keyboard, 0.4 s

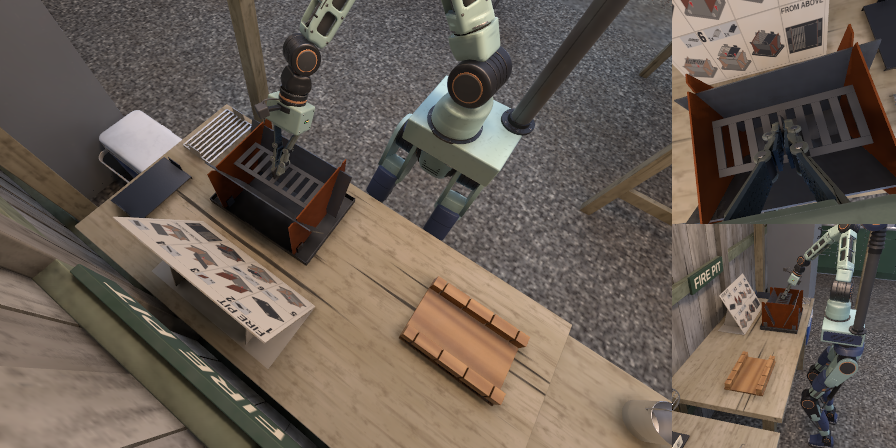R -109 720 514, -23 90 -36, -83 1 55, 3. Base. Camera 906, 5 90 44, 100 -6 0

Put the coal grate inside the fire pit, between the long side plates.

> f47 x3
